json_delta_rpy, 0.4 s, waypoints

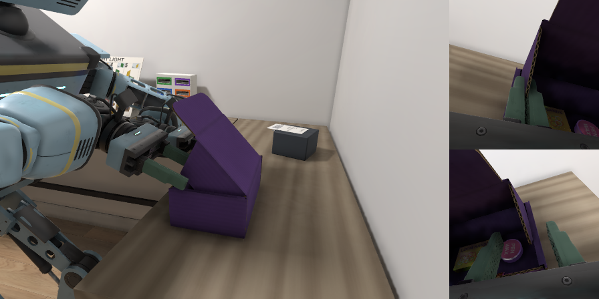R 546 -63 901, 93 -2 -36, -4 -100 -4, 57. L 560 125 892, 100 4 -5, 5 -100 3, 2. Base. Camera 708 -478 1096, -22 92 -32, 97 24 4

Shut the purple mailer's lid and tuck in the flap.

{"right": {"position": {"x": -29.2, "y": -44.1, "z": 14.0}, "rotation": {"roll": 0.0, "pitch": 4.9, "yaw": 0.1}}, "left": {"position": {"x": 0.2, "y": 0.0, "z": -0.6}, "rotation": {"roll": 0.0, "pitch": 0.1, "yaw": 0.1}, "grip": 0.00}, "base": {"forward": 0.2, "left": -0.1, "turn_left": 0.0}}
